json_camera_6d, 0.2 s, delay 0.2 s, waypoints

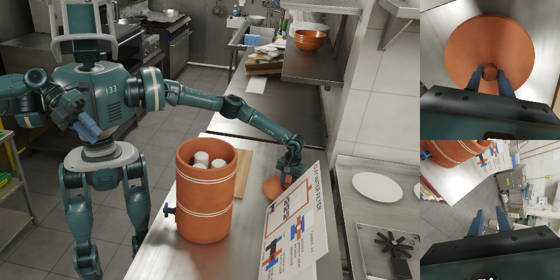R -310 -12 910, 71 71 1, 56 -55 -62, 27. L 327 192 1435, -5 85 52, -77 -37 53, 34. Base. Camera 919, 4 -86 -51
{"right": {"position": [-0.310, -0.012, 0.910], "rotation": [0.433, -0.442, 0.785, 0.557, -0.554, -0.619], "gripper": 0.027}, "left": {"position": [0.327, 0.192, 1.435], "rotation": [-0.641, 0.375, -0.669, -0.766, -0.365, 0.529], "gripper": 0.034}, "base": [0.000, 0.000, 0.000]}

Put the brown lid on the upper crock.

{"right": {"position": [-0.310, -0.012, 0.910], "rotation": [0.431, -0.445, 0.785, 0.557, -0.554, -0.619], "gripper": 0.027}, "left": {"position": [0.328, 0.166, 1.421], "rotation": [-0.637, 0.378, -0.672, -0.769, -0.367, 0.523], "gripper": 0.000}, "base": [0.000, 0.000, 0.000]}
